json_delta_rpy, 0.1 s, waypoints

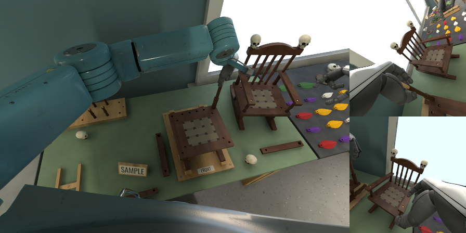R 525 -444 1048, -8 42 -91, 98 18 -1, 39, tips 15 9 124, 15 84 125, 6 44 75. L 541 -111 1054, -1 1 -100, -91 42 1, 22, tips 15 -28 125, 24 -65 126, 7 -65 125. Base. Camera 106 8 1459, 55 6 -84, 12 -99 0

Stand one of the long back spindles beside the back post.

{"right": {"position": {"x": -0.4, "y": 0.3, "z": -0.4}, "rotation": {"roll": -0.3, "pitch": -0.2, "yaw": 0.3}, "grip": 0.40, "thumb": {"thumb_x": 0.0, "thumb_y": -0.1, "thumb_z": 0.0}, "index": {"index_x": 0.0, "index_y": -0.8, "index_z": 0.1}, "middle": {"middle_x": 0.0, "middle_y": 0.1, "middle_z": 0.0}}, "left": {"position": {"x": 0.0, "y": -0.1, "z": 40.3}, "rotation": {"roll": -0.6, "pitch": -0.6, "yaw": 0.4}, "thumb": {"thumb_x": 0.1, "thumb_y": 0.3, "thumb_z": 0.0}, "index": {"index_x": 0.0, "index_y": -0.1, "index_z": 0.0}, "middle": {"middle_x": 0.0, "middle_y": -0.1, "middle_z": 0.0}}, "base": {"forward": 0.0, "left": -0.3, "turn_left": 0.0}}
